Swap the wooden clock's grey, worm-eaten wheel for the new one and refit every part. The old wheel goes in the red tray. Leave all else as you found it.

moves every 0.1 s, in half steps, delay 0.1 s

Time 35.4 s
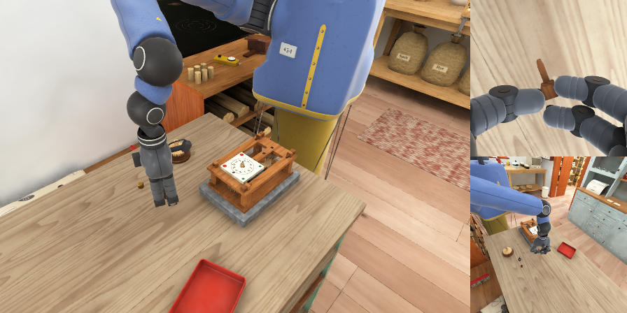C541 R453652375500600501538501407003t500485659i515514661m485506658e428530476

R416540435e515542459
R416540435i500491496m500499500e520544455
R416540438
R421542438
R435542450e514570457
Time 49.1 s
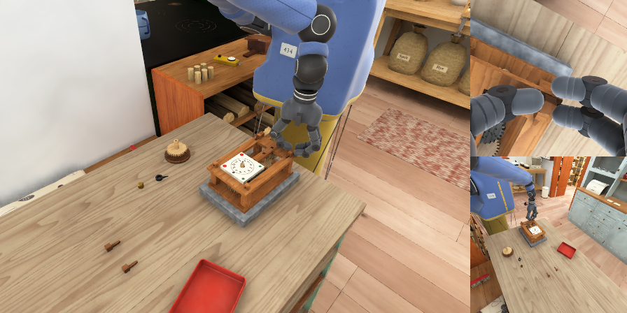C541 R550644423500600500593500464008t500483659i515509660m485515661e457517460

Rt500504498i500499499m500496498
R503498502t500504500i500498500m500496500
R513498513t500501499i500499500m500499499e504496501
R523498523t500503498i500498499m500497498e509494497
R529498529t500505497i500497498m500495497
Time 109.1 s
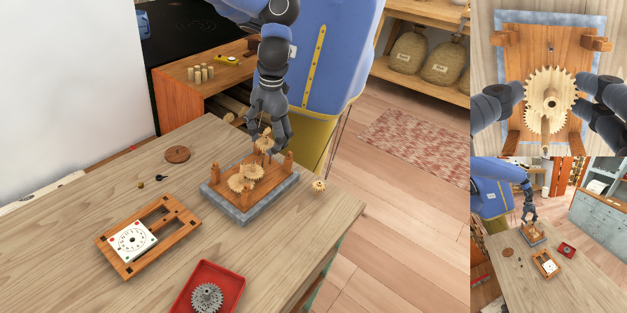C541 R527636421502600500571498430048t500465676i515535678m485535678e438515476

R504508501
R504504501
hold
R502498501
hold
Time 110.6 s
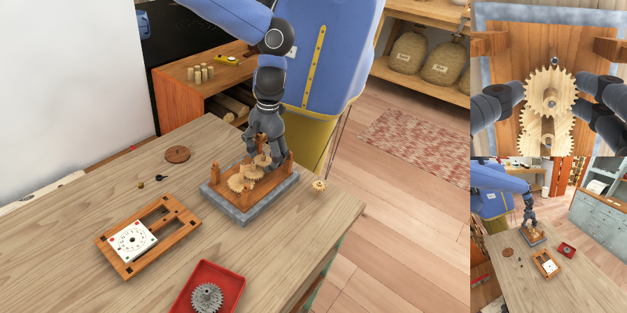C541 R527652421502600499571498430048t500465676i515535678m485534678e438525469

R503502499
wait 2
Rt500507499i500495499m500495499
R502498501t500502500i500498500m500498500
Rt500499500i500501500m500501500
Rt500498500i500502500m500502500
Rt500497500i500504500m500504500
R504496501t500496500i500504500m500504500
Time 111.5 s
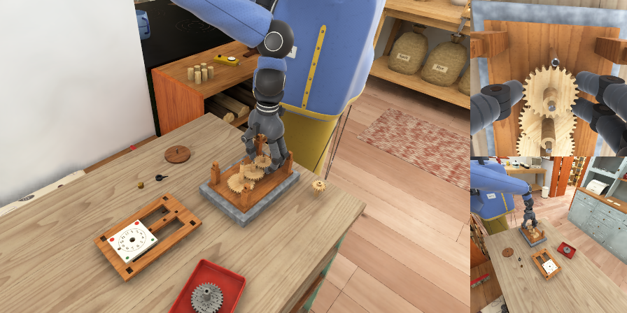C541 R527653421502600499571498430054t500462676i515538678m485537678e438526469

R504480501t500495500i500504500m500505500
R503462502
R502456501e497474519
R502460501e498476518
R503474499
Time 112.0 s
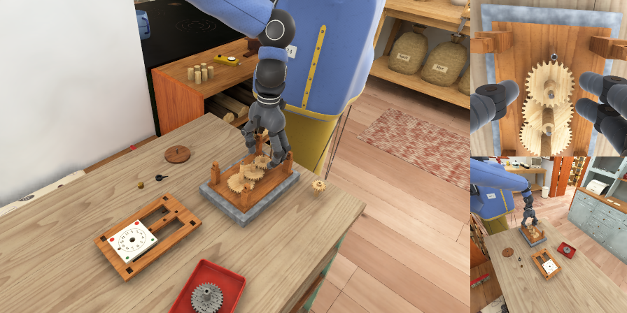C541 R527645421502600499571498430061t500457676i515541678m485541678e438521472

hold
hold
hold
Ri500501500
Rt500493503i500508502m500507502
Rt500477505i500522504m500522504
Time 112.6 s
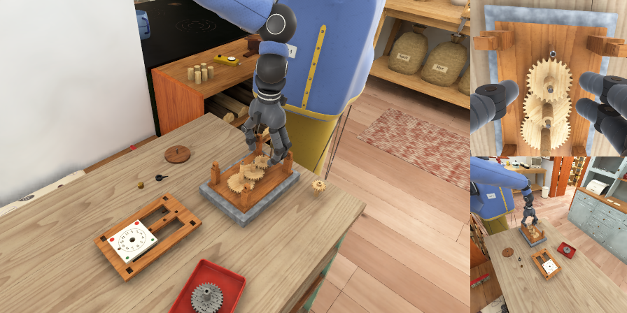C541 R527644421502600499571498430064t500456677i515542678m485542678e438520473

Rt500460502i500539502m500539502
Rt500462499i500539499m500540499
Rt500474496i500525497m500525497
Rt500486496i500515496m500515496
Ri500507498
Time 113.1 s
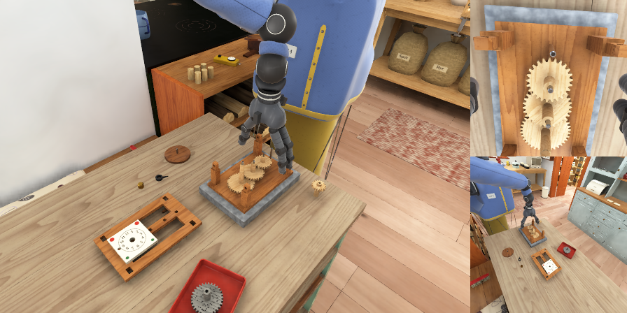C541 R527644421502600499571498430153t500410677i515588679m485588679e438520473

hold
R504496501500498500500t500503500i500496500m500496500
R517482497500492500500t500512500i500488500m500488500
R530468491500484500500t500512500i500488500m500488500
R543468485499476502500t500510499i500490499m500489499
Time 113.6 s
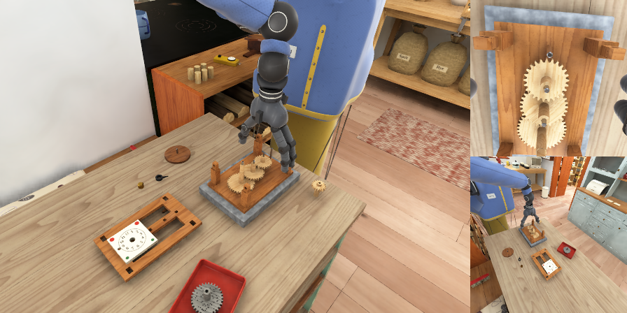C541 R531640420502600499577498436136t500420677i515578678m485578678e440518472

R551478481499468502500t500507500i500489500m500489500
R556486480500464500500t500506500i500489500m500488500e548484471
R558490478502462501500t500506500i500488500m500488500
R556490480499462502500t500507500i500489500m500488500
R556492480499464502500t500507500i500489500m500488500
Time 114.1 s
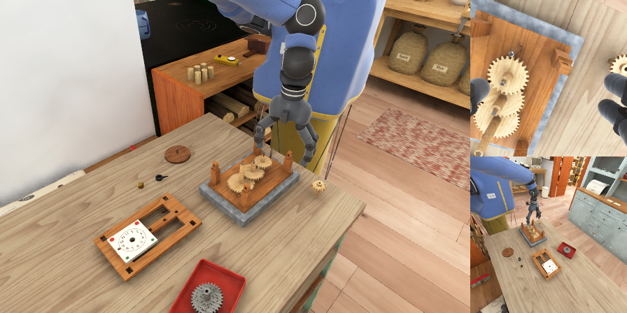C541 R544637415501600500592499462112t500429677i515564678m485563678e454513464

R556496480500464500500t500508500i500488500m500488500
R559500479500464500500t500508500i500488500m500488500e553494470
R556502480500464500500t500509499i500488498m500488495
R556506480499464502500t500509499i500488492m500488490
R554516480499462502500t500510500i500488487m500487484
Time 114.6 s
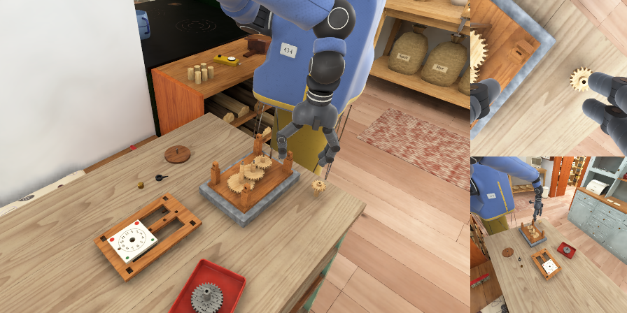C541 R559638408500600501600500498078t500442676i515543674m485541671e468511456

R553524482500464500500t500510500i500488484m500492489
R547540483498476499500t500512495i500496493m500496493
R540554486498488499500t500512490i500497494m500498496e536532464
R528558490t500512486
R517550497t500510491i500499499m500499499
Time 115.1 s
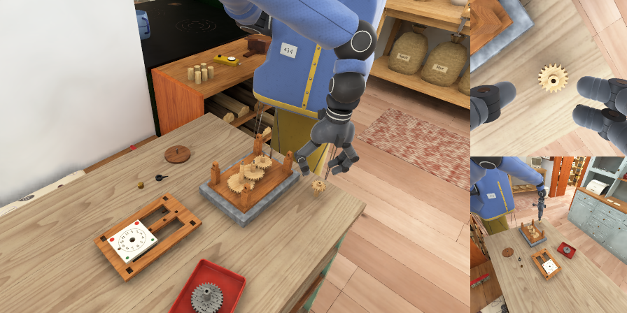C541 R569651404500600501599500513051t500461665i515534660m485534660e480517447

R507530500t500504501i500497499m500497499
Rt500499500i500499500m500500499
Rt500501496i500501500m500500499
Rt500501496i500499499m500499500
R502502501t500501496i500501500m500501501
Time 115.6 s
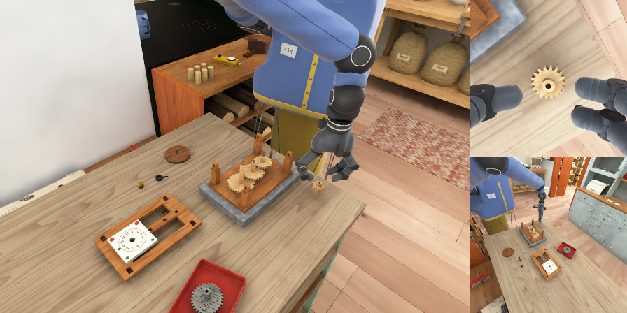C541 R569653404500600500599500513047t500464661i515534660m485533659e480520445

R502518501
R502534501t500501497
R502536501
R502530501t500503499i500495500m500496500
R503518502t500504500m500495500e502510494
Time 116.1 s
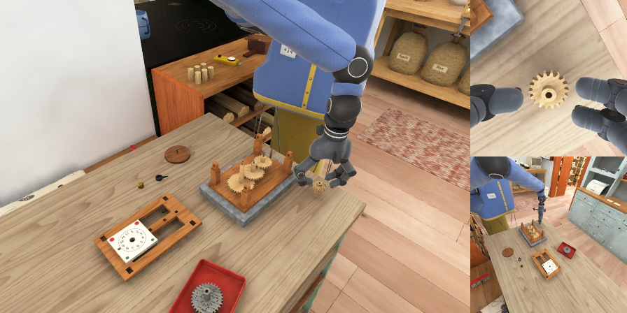C541 R569660404500600500599500513046t500465658i515533660m485533660e480525443

Rt500503500i500495500m500495500
R502498501t500506500i500495500m500495500
Ri500495500m500495500
Ri500495500m500495500
Rt500503500i500495500m500495500
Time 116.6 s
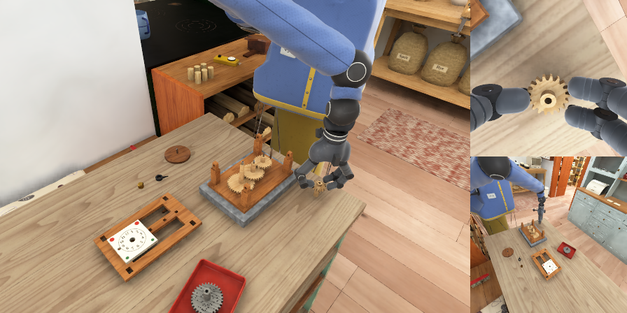C541 R569661404500600500599500513031t500472659i515525660m485525660e481525443

Rt500503500i500495500m500495500
Rt500499500i500499500m500499500
Rt500501499i500498499m500498499
Rt500503498i500497498m500497498
Rt500505497i500496498m500496498
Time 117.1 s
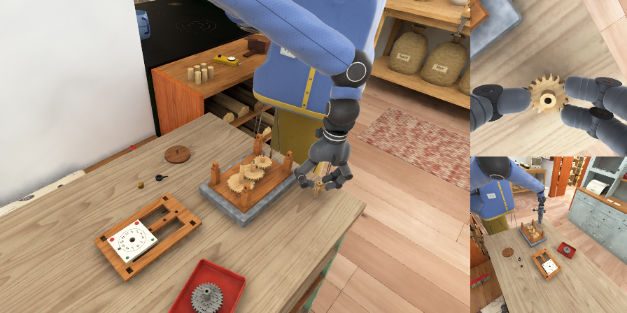C541 R569661404500600500599500513029t500472659i515523660m485523660e481525443

Ri500496498
R502484501t500507497i500494498m500495498
R502456501
R501424503
R497402505e492440538
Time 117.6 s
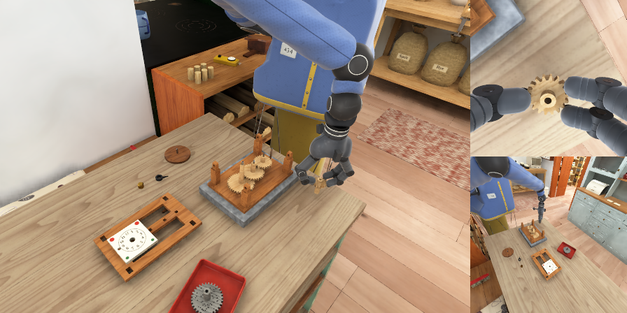C541 R569653404500600500599500513029t500472659i515523661m485523660e479520445

R488392511e483432548
R474394521e469438554
R455406532e453446560
R436424542
R424444553
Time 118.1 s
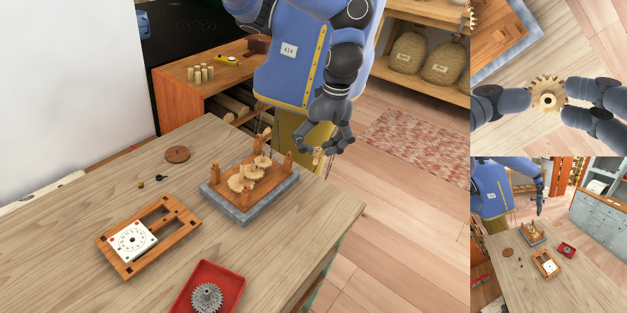C541 R560628411500600499599500513029t500472659i515523661m485523660e469504461

R416464559e419480569
R412486562e420490567
R413504563e419502562
R428522551
R456538531
